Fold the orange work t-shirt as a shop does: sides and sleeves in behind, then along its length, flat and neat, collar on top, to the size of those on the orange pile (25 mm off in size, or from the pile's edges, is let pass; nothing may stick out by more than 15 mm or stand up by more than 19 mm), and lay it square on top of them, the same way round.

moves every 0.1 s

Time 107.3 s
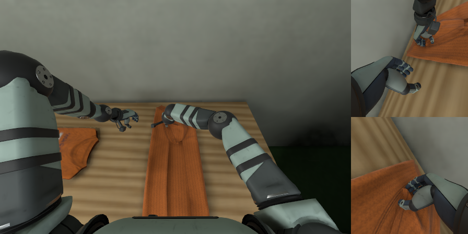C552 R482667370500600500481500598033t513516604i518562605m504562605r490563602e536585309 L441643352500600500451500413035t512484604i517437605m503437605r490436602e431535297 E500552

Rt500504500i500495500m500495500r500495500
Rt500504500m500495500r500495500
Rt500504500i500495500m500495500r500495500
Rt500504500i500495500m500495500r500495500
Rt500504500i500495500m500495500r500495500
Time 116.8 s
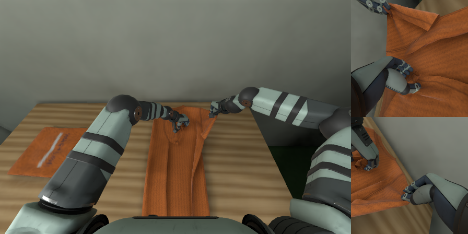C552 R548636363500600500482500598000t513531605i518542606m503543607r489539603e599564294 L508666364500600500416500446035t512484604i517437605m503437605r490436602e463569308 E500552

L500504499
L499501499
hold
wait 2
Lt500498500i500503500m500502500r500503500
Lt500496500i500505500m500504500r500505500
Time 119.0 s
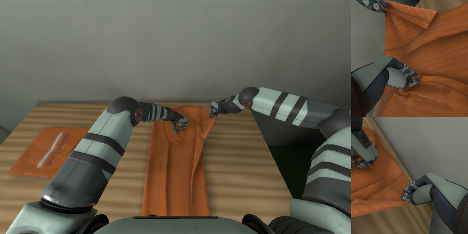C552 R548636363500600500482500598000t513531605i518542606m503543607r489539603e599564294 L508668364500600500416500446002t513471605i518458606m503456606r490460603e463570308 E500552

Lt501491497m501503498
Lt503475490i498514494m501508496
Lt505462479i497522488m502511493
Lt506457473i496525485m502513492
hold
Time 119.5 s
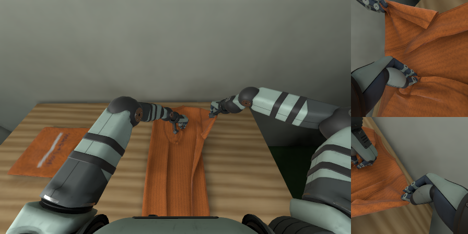C552 R548636363500600500482500598000t513531605i518542606m503543607r489539603e599564294 L508668364500600500416500446000t512468604i518458605m502459605r490461602e463570308 E500552

Lt507460474
Lm503512493
hold
Lt508462475
Lm502514492
hold
Lt508464476
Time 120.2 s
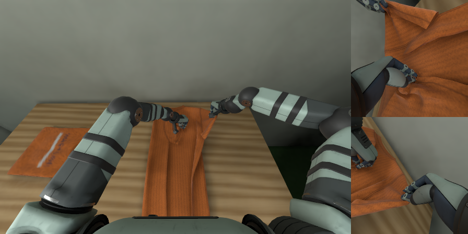C552 R548636363500600500482500598000t513531605i518542606m503543607r489539603e599564294 L508668363500600500416500446000t510464603i519459605m503456606r490461602e463570308 E500552

hold
Lm501516491
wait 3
L500496499
L501494500
L502492500
L502491500
L503491500
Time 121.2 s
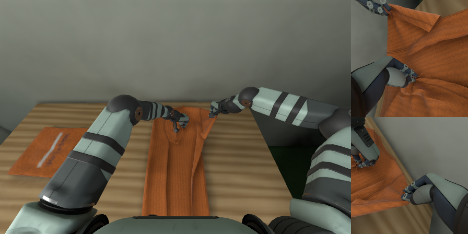C552 R548636363500600500482500598000t513531605i518542606m503543607r489539603e599564294 L509665364500600500416500446000t510464603i519459605m503456606r490461602e464568308 E500552

L503491501
L504493501
L504495501
L504498501500499500500
L505499502500497500500
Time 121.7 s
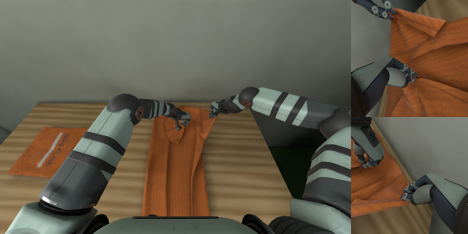C552 R548636363500600500482500598000t513531605i518542606m503543607r489539603e599564294 L512662365500600500416500445000t510464603i519459605m503456606r490461602e465567307 E500552

L506500501500496500500e501507501
L506501501501496500500e499507501
L505503502501495500500
L506503502500495500500
L507504501500496500500
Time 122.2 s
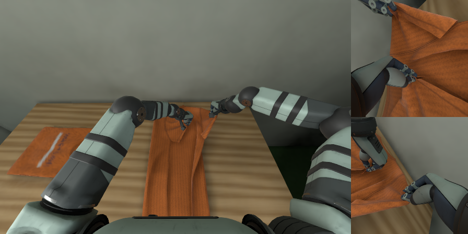C552 R548636363500600500482500598000t513531605i518542606m503543607r489539603e599564294 L516663367500600500421500439000t510464603i519459605m503456606r490461602e466569307 E500552

L506504501500497500500
L505505501500497500500i496524486e500511502
L503504501e499512501
L501502500e499509501
hold
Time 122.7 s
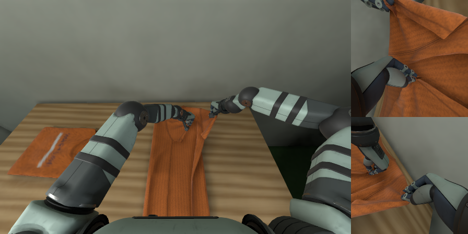C552 R547636363500600500482500598000t513531605i518542606m503543607r489539603e599564294 L518666368500600500424500435000t510464603i518459605m503456607r490461602e467574307 E500552

L499499499500499500500
hold
hold
L499500498
L499501498t506476487i498514493m501507495r499494501
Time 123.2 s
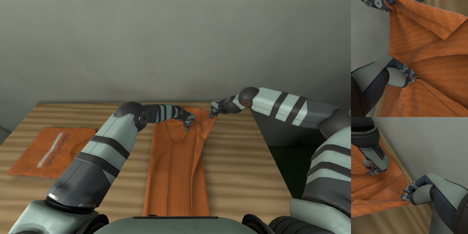C552 R547637363500600500482500598000t513531605i518542606m503543607r489539603e599564294 L518666368500600500424500435000t510464603i518459605m503456607r490461602e467574307 E500552

L499502498t503501498i500492501m500491499r499482501
L499502499t503521501i500480501m500482499r499474501
Lt504525502i500476500m501484499r500483499
L500499500t502523501i499480498m501486499r501492498
L501499500t500509500i500492499m500494500r501495499
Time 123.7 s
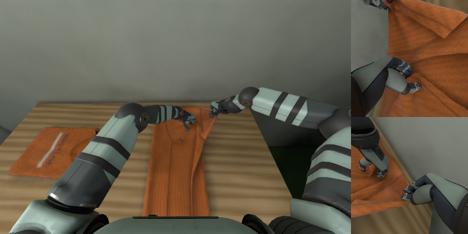C552 R547637363500600500482500598000t513531605i518542606m503543607r489539603e599564294 L519668368500600500424500435040t513487604i518434605m504436605r489437602e467575307 E500552

L501499500t500502500
Lt500499500
L500499500
L501499500
hold
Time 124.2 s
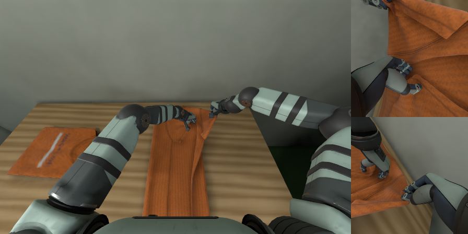C552 R547637363500600500482500598000t513531605i518542606m503543607r489539603e599564294 L520668369500600500424500435040t513487604i518434605m503434605r490434602e468576307 E500552

L500499499
L500498500
L500494499
L499489499
L498484499
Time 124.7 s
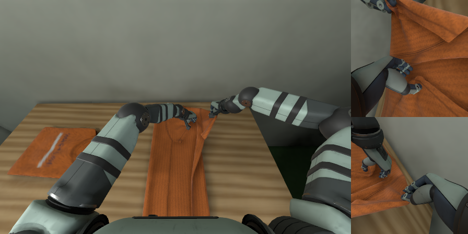C552 R547637363500600500482500598000t513531605i518542606m503543607r489539603e599564294 L520665369500600500424500435040t513487604i518434605m503434605r490434602e468575307 E500552

L498481498
L497481498500499500500
L496483497500497500500
L491484495500495500500
L486484492500494500500
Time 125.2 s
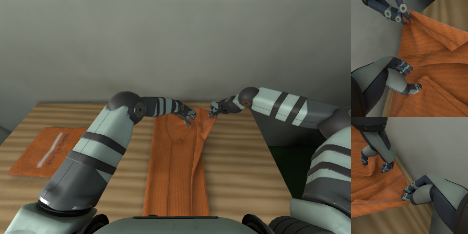C552 R547637363500600500482500598000t513531605i518542606m503543607r489539603e599564294 L517656368500600500428500431040t513487604i518434605m503434605r490434602e466564307 E500552

L480484489500494500500
L476485486500494500500
L471486484500494500500
L468486483500494500500
L465487482500494500500
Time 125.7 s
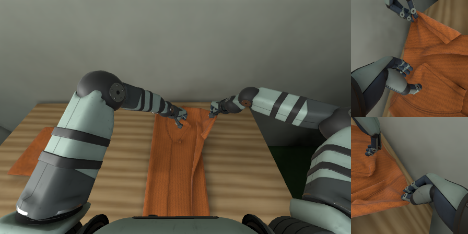C552 R547637363500600500482500598000t513531605i518542606m503543607r489539603e599564294 L503648360500600500436501423040t513487604i518434605m503434605r490434602e459549304 E500552

L464489481500494500500
L463490481500493500500
L463491482500494500500
L462492484499494501500
L464494485499494500500
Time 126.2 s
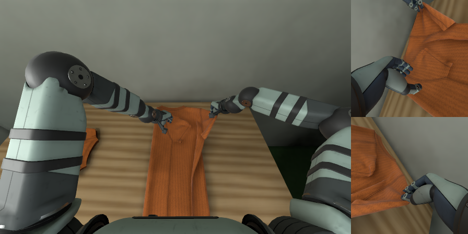C552 R548637363500600500482500598000t513531605i518542606m503543607r489539603e599564294 L484643351500600500446500416040t513487604i518434605m503434605r490434602e447537300 E500552

L466496487500494500500
L468498489500495500500
L469498491500496500500
L469499492500497500500
L470499492500497500500
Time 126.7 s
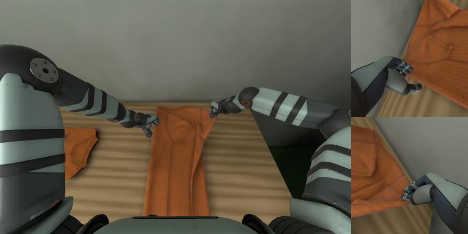C552 R548637363500600500482500598000t513531605i518542606m503543607r489539603e599564294 L468643346500600500452501412040t513487604i518434605m503434605r490434602e436533297 E500552

L470500493500497500500
L470499494500497500500
L470499495
L471500495500498500500
L473500496500498500500
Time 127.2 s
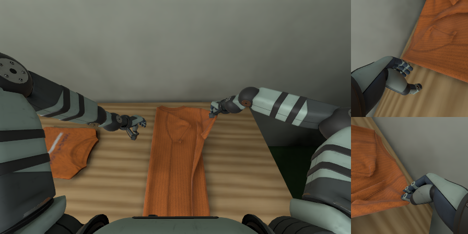C552 R548636363500600500482500598000t513531605i518542606m503543607r489539603e599564294 L451643343500600500457500410040t513487604i518434605m503434605r490434602e425532294 E500552

L478499497500498500500
L483499498
hold
L497499499
hold
hold
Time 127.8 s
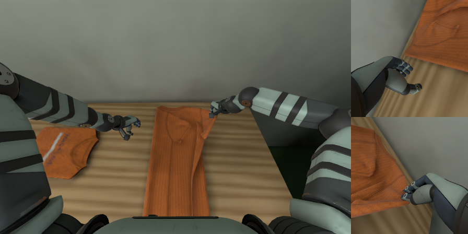C552 R548637363500600500482500598000t513531605i518542606m503543607r489539603e599564294 L445643342500600500458500409040t513487604i518434605m503434605r490434602e420532291 E500552

hold
L500500499
R497497500
R493493501
R489489503
R485487504
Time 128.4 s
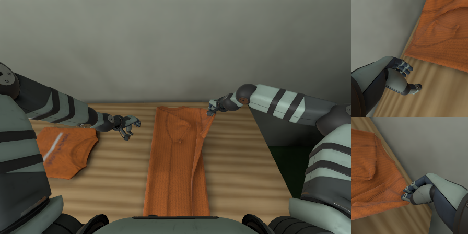C552 R544633364500600500482500598000t513531605i518542606m503543607r489539603e597563295 L445643342500600500458500409040t513487604i518434605m503434605r490434602e420532292 E500552

R481486504
R479487505
R478489505
R478492505
R477495505
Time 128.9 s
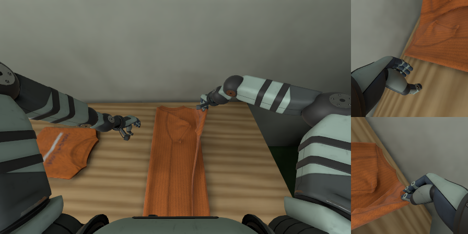C552 R534628367500600500482500598000t513531605i518542606m503543607r489539603e588559300 L445643342500600500458500409040t513487604i518434605m503434605r490434602e420532292 E500552

R477498504
R476501503e479505511
R475503504
R475506504
R474507504
